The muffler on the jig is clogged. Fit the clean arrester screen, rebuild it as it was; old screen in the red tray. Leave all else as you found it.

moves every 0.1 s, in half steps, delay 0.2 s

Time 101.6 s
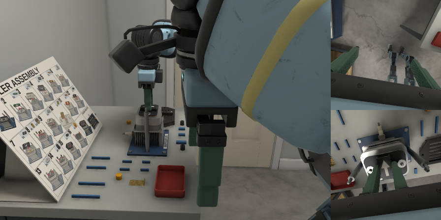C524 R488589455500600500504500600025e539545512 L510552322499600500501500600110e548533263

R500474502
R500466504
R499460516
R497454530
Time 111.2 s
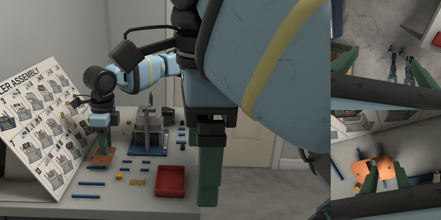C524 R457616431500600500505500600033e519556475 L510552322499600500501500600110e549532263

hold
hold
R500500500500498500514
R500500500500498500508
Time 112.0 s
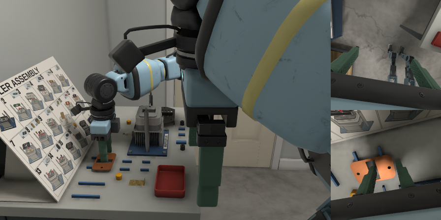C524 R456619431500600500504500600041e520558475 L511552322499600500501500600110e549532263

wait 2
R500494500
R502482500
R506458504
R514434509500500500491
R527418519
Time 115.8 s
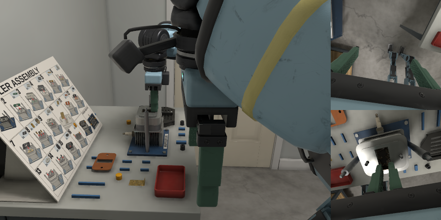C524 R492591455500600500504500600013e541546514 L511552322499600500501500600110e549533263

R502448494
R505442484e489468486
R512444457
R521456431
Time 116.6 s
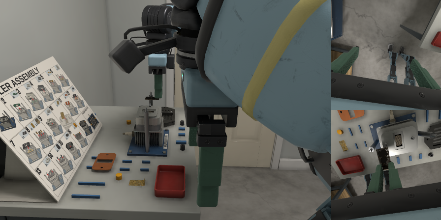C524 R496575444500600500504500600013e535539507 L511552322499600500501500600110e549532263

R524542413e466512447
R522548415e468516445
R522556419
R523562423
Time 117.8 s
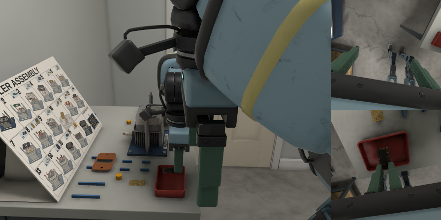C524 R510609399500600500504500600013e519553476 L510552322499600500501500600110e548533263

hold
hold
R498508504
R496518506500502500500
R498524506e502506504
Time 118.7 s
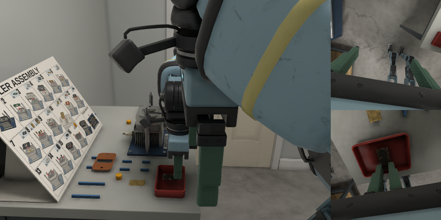C524 R509614400500600500505500600013e520555477 L510552322499600500501500600110e549532263

R500514500
R500508500
hold
hold
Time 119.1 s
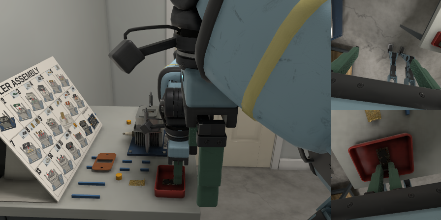C524 R509618400500600500505500600013e520558477 L510552322499600500501500600110e549532263

R500502500500500500519
hold
hold
hold
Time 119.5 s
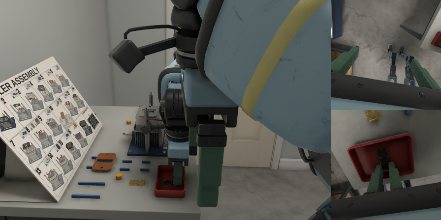C524 R509618400500600500505500600021e520558477 L511552322499600500501500600110e549532263

hold
hold
R500482500
R496464500
R478456501
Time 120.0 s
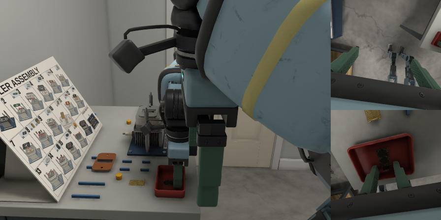C524 R509618400500600500505500600032e520558477 L510552322499600500501500600110e549532263

R456460502
R432472503
R416488504e493486480
R422508506500498500500
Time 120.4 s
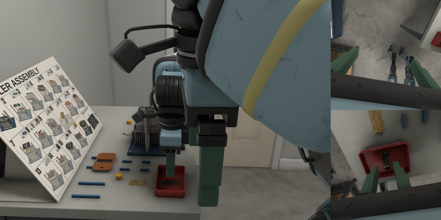C524 R503609400500600500505500600032e520554476 L511552322499600500501500600110e549532263

R442524505
R468526501
R490518500
R500508500
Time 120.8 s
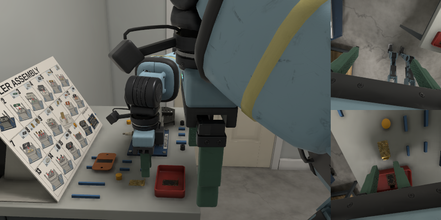C524 R488612401500600500504500600032e518553472 L510552322499600500501500600110e548533263

hold
R500502500
hold
hold
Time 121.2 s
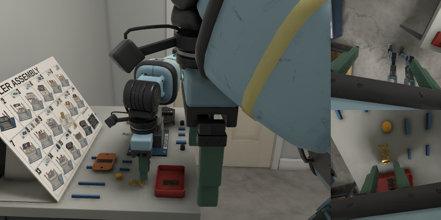C524 R488613401500600500504500600032e518555472 L511552322499600500501500600110e548533263

hold
R498512502500500500490
R496524504
R498528504
R498522502
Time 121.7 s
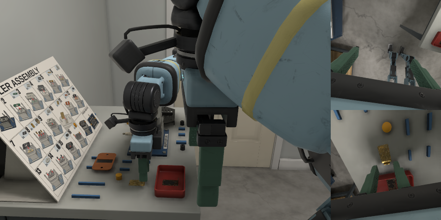C524 R487615401500600500504500600025e518555472 L511552322499600500501500600110e548533263

R498512500
hold
hold
R500500500500502500478
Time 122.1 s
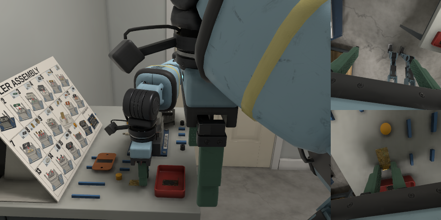C524 R487619401500600500504500600022e519558472 L511552322499600500501500600110e548533263

hold
hold
hold
hold
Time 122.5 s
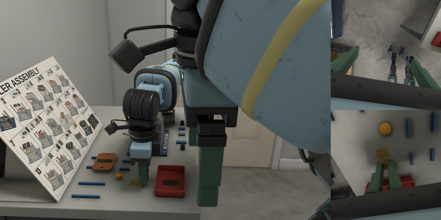C524 R487619401500600500505500600013e519558472 L511552322499600500501500600110e548533263

hold
R502492500
R502482500
R500458504
R501434512e501460514
R503416528e505450530
R506408542e510450540
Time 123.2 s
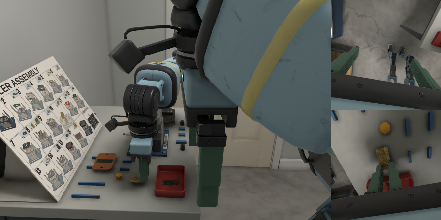C524 R487615402500600500505500600013e519556472 L510552322499600500501500600110e548533263

R507408556
R507412566500498498500
R509422574
R510428582
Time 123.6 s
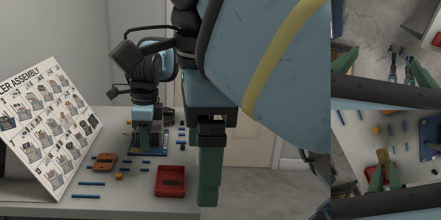C524 R488598408499600500505500600013e521545480 L511552322499600500501500600110e549533263

R510434588
R512442592e541470566
R512456598
R513472602
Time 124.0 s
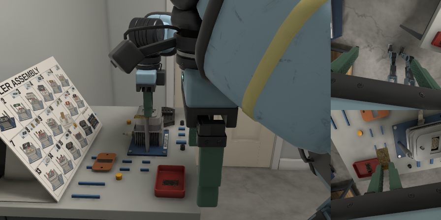C524 R490580427500600500504500600013e527539494 L511552322499600500501500600110e549533263

R510502596
R508534582
R504562552
R501572524
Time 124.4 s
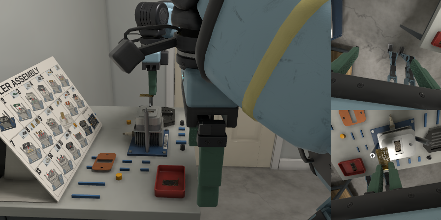C524 R492573446500600500504500600013e537538508 L511552322499600500501500600110e549533263

R500552506
R500526500
R500508500
R500504500
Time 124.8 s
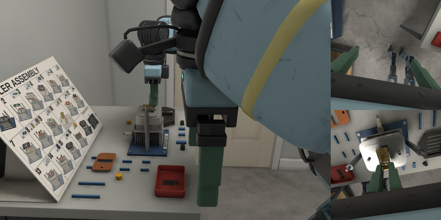C524 R492587455501600500504500600013e541544514 L510552322499600500501500600110e549533263

R500502500
hold
hold
R500504500
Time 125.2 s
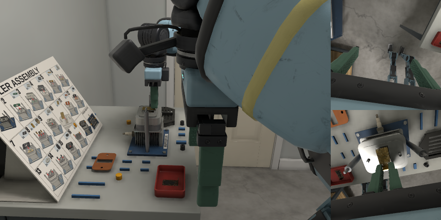C524 R492588455500600500504500600013e541545514 L510552322499600500501500600110e549533263

R500508500
R500510500
R500508500e502496502
R500508500
R500506500
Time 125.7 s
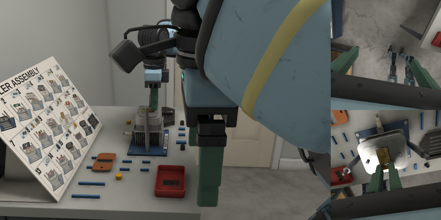C524 R492589455501600500504500600013e541545514 L511552322499600500501500600110e549533263

R500506500
hold
hold
hold
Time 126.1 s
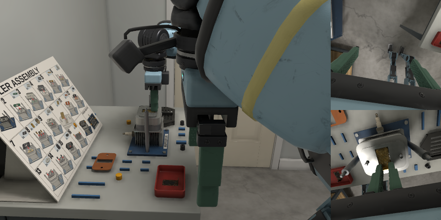C524 R492591455500600500504500600013e542545514 L511552322499600500501500600110e549533263

R500500500500500500519
hold
hold
hold
hold
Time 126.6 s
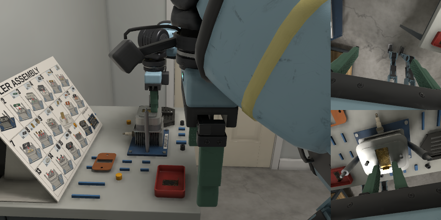C524 R492591455500600500504500600032e542545514 L511552322499600500501500600110e549533263

hold
R500486500
R500470498
R492456492
R479450487500500500509
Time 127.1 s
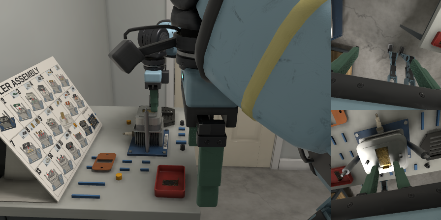C524 R492589455500600500504500600032e542545514 L510552322499600500501500600110e549533263

R457460472
R436478457
R426502449
R424522449e451500430
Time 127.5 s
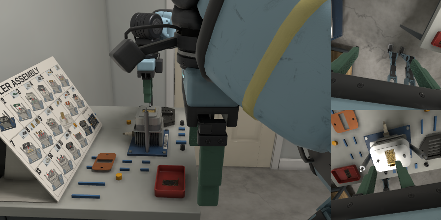C524 R486580451500600500504500600041e537541510 L511552322499600500501500600110e549533263

R426540451e455506428
R428550455
R436562459
R442574463
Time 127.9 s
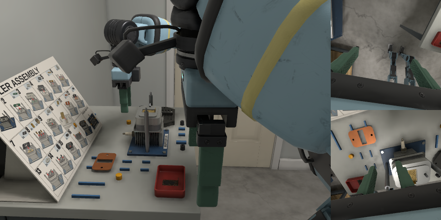C524 R470585440501600500504500600041e527541494 L511552322499600500501500600110e548533263

R453582470
R463588478
R477582487
R488568493e497528486
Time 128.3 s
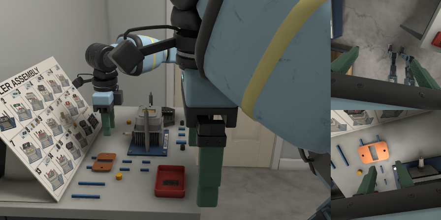C524 R460599433501600500504500600041e520548480 L510552322499600500501500600110e549532263

R494546498
R498524500
R500508500500500502500
hold
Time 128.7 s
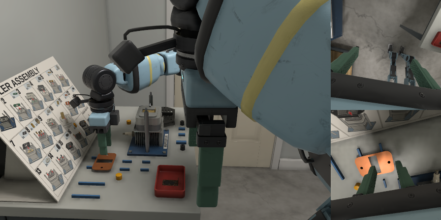C524 R457613431501600500504500600041e519554476 L510552322499600500501500600110e548533263

hold
hold
R500514502
R500526502
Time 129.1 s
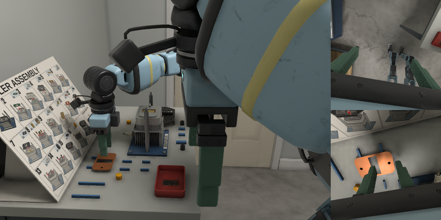C524 R457614431500600500504500600041e519555476 L511552322499600500501500600110e548533263

R500528502
R498518500
R500508500
hold
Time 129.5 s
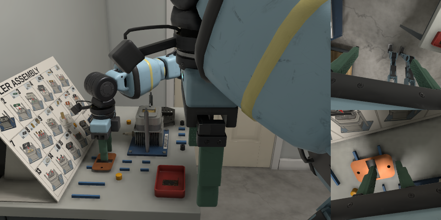C524 R457619431500600500504500600041e520557476 L510552322499600500501500600110e548533263

R500500500
R500500500500500500460
hold
hold
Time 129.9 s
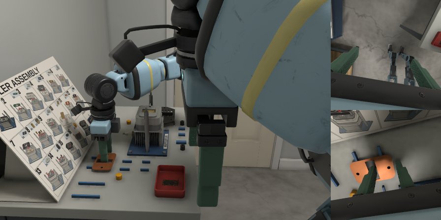C524 R456619431500600500504500600040e520557476 L511552322499600500501500600110e548533263

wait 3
R500492500
R500480500
R506456506
R513434511
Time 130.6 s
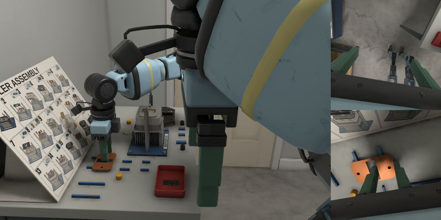C524 R457619431500600500504500600033e520557476 L510552322499600500501500600110e548533263

R523416523e510456540
R535410532e516452551
R544412542e525456561
R550416548
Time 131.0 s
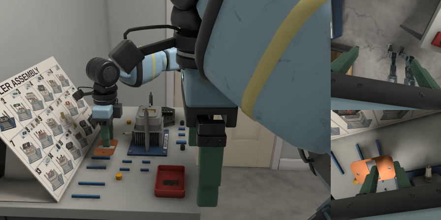C524 R459606433499600500504500600033e521551481 L510552322499600500501500600110e548533263

R554422552
R556426554
R563436559
R567448561
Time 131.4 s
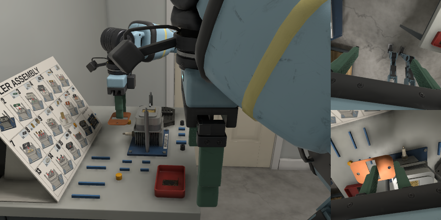C524 R469588443499600500504500600033e527543495 L510552322499600500501500600110e549532263

R565474563
R559506557e553502560
R540538538
R521554519
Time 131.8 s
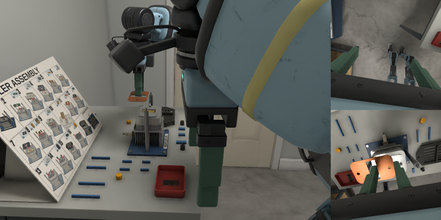C524 R482577457499600500504500600033e537540509 L511552322499600500501500600110e549532263

R506546508
R500526502
R500508500
hold
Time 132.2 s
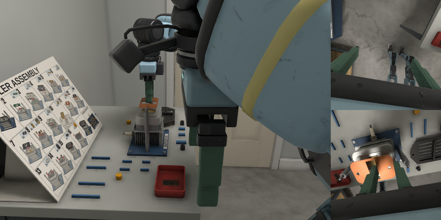C524 R488586462500600500504500600033e543543516 L510552322499600500501500600110e548533263

hold
hold
R500506500
R500510498
R500512500
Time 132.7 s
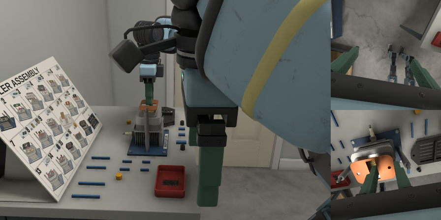C524 R488587462500600500504500600033e543544516 L511552322499600500501500600110e548533263

R498512500
hold
hold
hold
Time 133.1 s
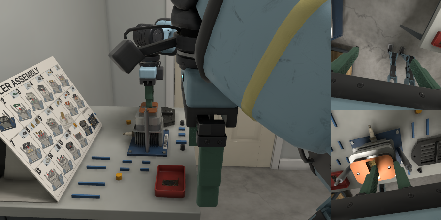C524 R488589462500600500504500600033e543545516 L511552322499600500501500600110e548533263

R500506500
R500510500
R500512500
R500508500
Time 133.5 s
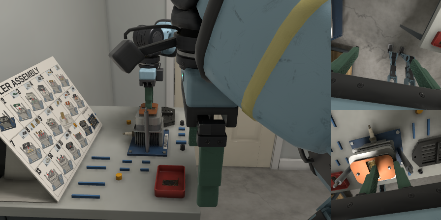C524 R488591462500600500504500600033e543545516 L511552322499600500501500600110e548533263

hold
hold
hold
R500500500500500500514
R500500500500500500508
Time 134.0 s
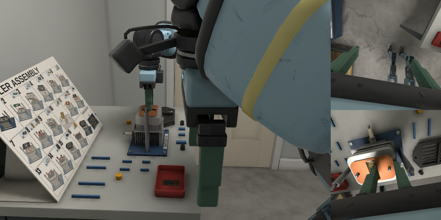C524 R488592462500600500504500600033e543546516 L511552322499600500501500600110e548533263

hold
hold
hold
hold
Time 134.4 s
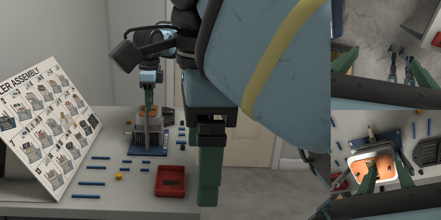C524 R488592462500600500504500600041e543546516 L511552322499600500501500600110e548533263

R500484500
R500464500
R500440500
R500426506500500500492e500462496
R497426526e508466504
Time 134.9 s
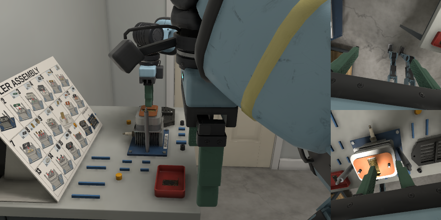C524 R488587462500600500504500600041e543545516 L510552322499600500501500600110e548533263

R494442552e519478513
R492478580
R486508597
R487538601
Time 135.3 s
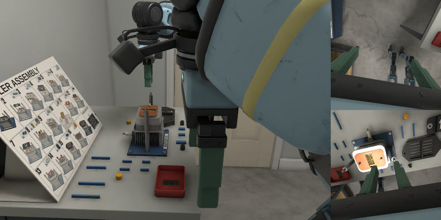C524 R487573470500600500504500600033e544539516 L511552322499600500501500600110e549532263

R488546597
R488554593
R488560591
R490564587
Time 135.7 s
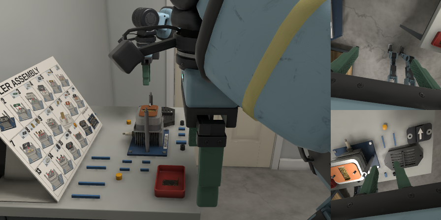C524 R484579488500600500504500600033e551542522 L510552322499600500501500600110e549532263

R490568585e519516513
R490572579e514514509
R489574575
R493572558
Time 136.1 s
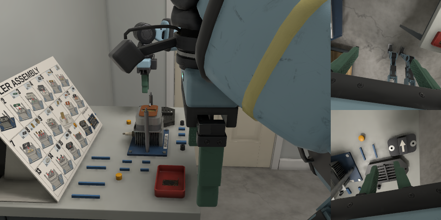C524 R481595509500600500504500600033e556546526 L510552322499600500501500600110e549532263

R496570542
R497548522
R498524506
R500508500
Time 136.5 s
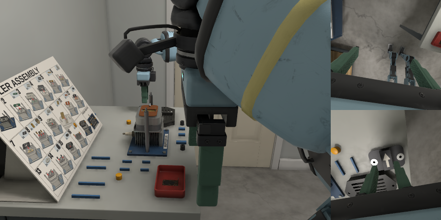C524 R480610521500600500504500600033e557551526 L510552322499600500501500600110e548533263

R500502498
hold
hold
R498514500
R498528500
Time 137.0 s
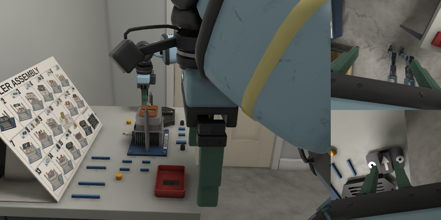C524 R480612521500600500504500600033e557552526 L511552322499600500501500600110e548533263

R500528500
R500518500
R500508500
hold
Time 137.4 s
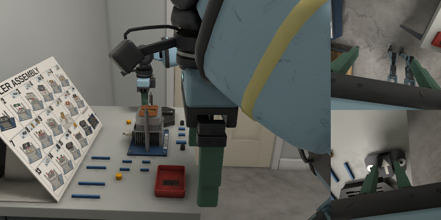C524 R479616521500600500504500600033e556554526 L510552322499600500501500600110e548533263

hold
R500500500500500500467
hold
hold
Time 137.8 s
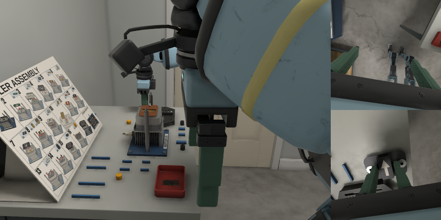C524 R479617521500600500504500600033e556554526 L511552322499600500501500600110e548533263

hold
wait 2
R500492500
R500484500
R500472498
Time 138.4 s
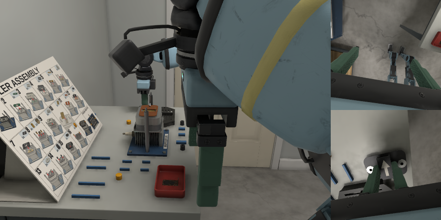C524 R479617521500600500504500600025e556554526 L511552322499600500501500600110e548533263

R500464496
R502454490
R503446482
R503442474e498476500
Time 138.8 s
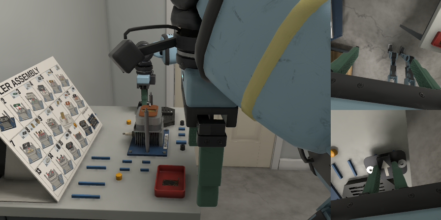C524 R479611520500600500504500600025e557553526 L511552322499600500501500600110e548533263

R505442468e500474500
R504446462
R504450458
R504452454
